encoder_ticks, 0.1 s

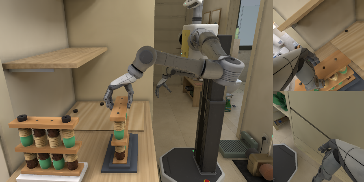R joints -34 17 -26 140 -3 -89 20, 223 -246 842, -38 0 -93, 93 2 -38, 104, tips 9 -10 133, 25 112 135, 7 113 135, -11 113 131. L joints -4 73 13 102 71 -66 7, 529 648 1105, 0 -1 -100, -100 1 0, 50, tips 13 -17 134, 25 -83 135, 6 -84 135, -12 -84 131. Torso joints 857. Base. Camera 446 1360 1400, 2 -95 -31, -100 -2 -1
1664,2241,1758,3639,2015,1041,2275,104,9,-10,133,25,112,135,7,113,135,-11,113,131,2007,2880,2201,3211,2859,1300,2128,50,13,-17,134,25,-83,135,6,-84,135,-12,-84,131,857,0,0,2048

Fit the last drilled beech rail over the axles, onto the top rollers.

1664,2241,1758,3639,2015,1041,2274,104,9,-10,133,25,112,135,7,113,135,-11,113,131,2005,2876,2198,3210,2855,1305,2126,35,13,-50,126,24,-65,132,7,-74,133,-11,-79,131,857,0,0,2048
